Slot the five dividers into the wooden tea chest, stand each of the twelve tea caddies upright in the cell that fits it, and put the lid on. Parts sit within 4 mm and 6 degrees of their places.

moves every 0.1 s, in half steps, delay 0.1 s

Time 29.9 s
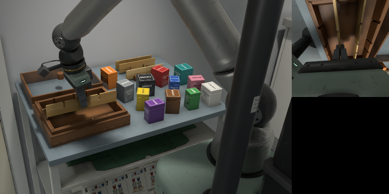C531 R457641469513599508449500586003e511525432

hold
R500502500
R500502498
hold
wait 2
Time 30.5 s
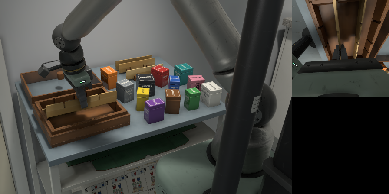C531 R457641468513599508449500586003e511525432

R500506502e493504493
R500510502e491506494
R500510502
R502510502
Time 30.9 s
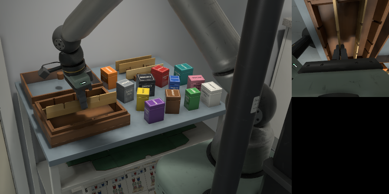C531 R457642469513599508449500586003e510526431

R502512500
R500514500502500500500
R500520500502500498500
R498528498503500496500
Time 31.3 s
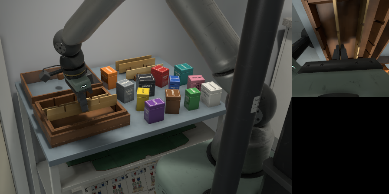C531 R457646469514599509449499586003e508528432

R498532500
R500530500
R502522500
R500512500
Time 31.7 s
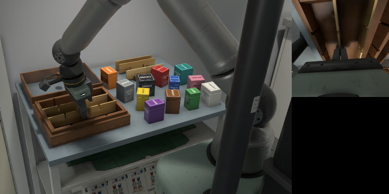C531 R457652469515598510449499586003e505531432

R500504500
R500502500
hold
hold
R500502500500500498515
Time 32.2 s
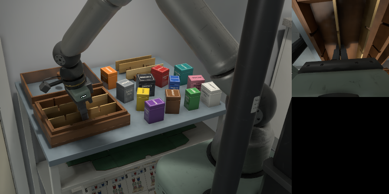C531 R457652469515598510449499586003e504531432

hold
hold
hold
R500490500
